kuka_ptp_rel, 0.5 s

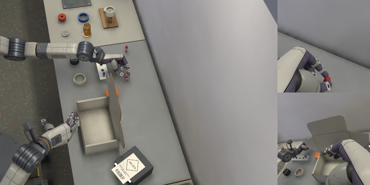R joints 16 54 11 129 87 -68 61, 460 -212 284, 3 85 -53, 100 -4 0, 96, tips 15 -10 124, 21 99 126, 4 104 126, -12 105 122, -28 103 103. L joints 43 9 -27 63 22 -36 70, 794 81 51, 42 -71 -56, -86 -50 0, 1, tips 15 -34 124, 16 -56 125, 7 -44 67, -10 -40 59, -22 -40 54. Torso joints 626. Camera 488 -866 1503, 20 49 -85, 97 -25 8

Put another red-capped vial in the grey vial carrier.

R: PTP_REL {A1 -0.04, A2 -0.01, A3 0.05, A4 -0.06, A5 0.05, A6 0.00, A7 -0.08}
L: PTP_REL {A1 -2.77, A2 13.73, A3 -1.35, A4 13.63, A5 26.61, A6 -6.31, A7 -16.76}
L: GRIP(0.0)
L: SET_middle({middle_x 0.1, middle_y -0.1, middle_z -2.3})
L: SET_ring({ring_x 0.1, ring_y -0.7, ring_z -1.4})
L: SET_little({little_x -0.3, little_y -0.8, little_z -1.7})
